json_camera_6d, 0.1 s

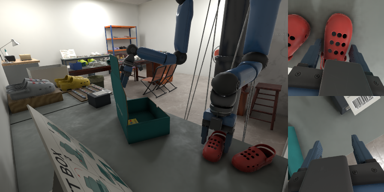R -142 -78 966, -31 93 21, -33 -31 89, 71. L 258 174 537, 0 96 29, -77 -19 61, 67. Base. Camera 387, -4 -94 -34
{"right": {"position": [-0.142, -0.078, 0.966], "rotation": [-0.890, -0.208, -0.406, -0.333, -0.311, 0.890], "gripper": 0.071}, "left": {"position": [0.258, 0.174, 0.537], "rotation": [-0.642, 0.224, -0.733, -0.766, -0.190, 0.614], "gripper": 0.067}, "base": [0.000, 0.000, 0.000]}

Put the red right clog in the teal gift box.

{"right": {"position": [-0.141, -0.078, 0.966], "rotation": [-0.890, -0.208, -0.406, -0.333, -0.310, 0.890], "gripper": 0.071}, "left": {"position": [0.258, 0.174, 0.537], "rotation": [-0.642, 0.224, -0.733, -0.766, -0.190, 0.614], "gripper": 0.064}, "base": [0.000, 0.000, 0.000]}
